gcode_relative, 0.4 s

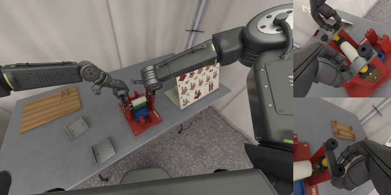R 507 -77 928, 0 0 -100, 92 -40 0, 31, tips 13 17 104, 20 61 105, 5 61 105, -8 34 55, -18 33 50. L 492 93 925, -1 2 -100, -31 95 2, 11, tips 25 -30 102, 20 -54 104, 4 -54 104, -8 -34 51, -17 -33 46. Base. Camera 132 -7 1334, 64 -6 -77, -9 -100 0

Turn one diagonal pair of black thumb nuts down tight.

T1 G91 G1 X-0.4 Y-0.3 Z0.2 A0.0 B0.0 C0.0 S31.6
T2 G91 G1 X-1.3 Y-0.9 Z-0.2 A-0.1 B0.2 C-42.3 S0.0
T2 M100 (thumb) 5.0 3.7 3.0
T2 M100 (index) 0.6 -3.3 2.2
T2 M100 (middle) 0.3 -2.6 0.7
T2 M100 (ring) 0.1 0.2 -1.3
T2 M100 (little) -0.3 -0.1 -1.6
